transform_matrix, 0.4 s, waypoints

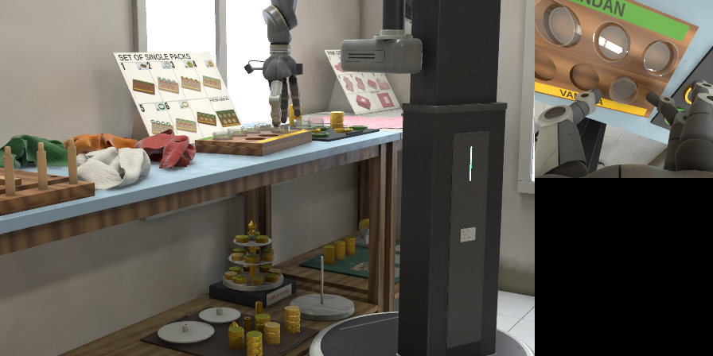R 387 216 81, 0 0 -100, 77 -64 0, 77, tips 0 -51 176, 30 113 166, 0 50 178, -30 113 166. Base. Camera -1518 1248 277, 87 -45 -17, -46 -89 -1
matrix: 0.642 0.766 0.002 0.387 0.766 -0.642 0.003 0.216 0.004 0.000 -1.000 0.081; gripper: 0.077; thumb: 0.000 -0.051 0.176; index: 0.030 0.113 0.166; middle: 0.000 0.050 0.178; ring: -0.030 0.113 0.166
base: 0.000 0.000 0.000

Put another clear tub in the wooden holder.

matrix: 0.492 0.870 0.001 0.419 0.870 -0.492 -0.002 0.190 -0.001 0.002 -1.000 0.112; gripper: 0.080; thumb: 0.000 -0.053 0.176; index: 0.030 0.123 0.158; middle: 0.000 0.051 0.178; ring: -0.030 0.123 0.158
